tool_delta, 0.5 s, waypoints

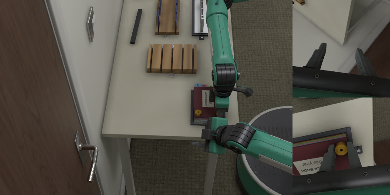R 215 1290 961, 0 100 -1, -10 -1 -100, 24. L 111 1170 786, -56 64 53, -14 56 -82, 60. Base. Camera 1345, -4 78 63, 100 5 0

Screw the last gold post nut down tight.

R500500502500500620490 L500500500500500500500 B500500500
